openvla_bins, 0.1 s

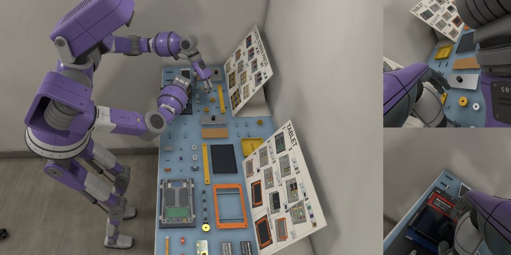R -71 -143 1584, -4 65 76, -3 -76 65, 30, tips 16 16 108, 16 78 109, 6 45 63, -10 43 56. L 47 -191 1523, 0 68 74, -69 -54 49, 64, tips 15 -7 125, 24 -86 125, 7 -86 125, -10 -40 66. Base. Camera 1112, 0 -68 -74

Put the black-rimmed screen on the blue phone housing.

128 133 133 128 125 130 41 128 128 128 128 128 128 128 128 128 128 128 128 128 128 128 128 128 128 170 128 128 128 128 128 128 128 128 128 128 128 128 128 128 128
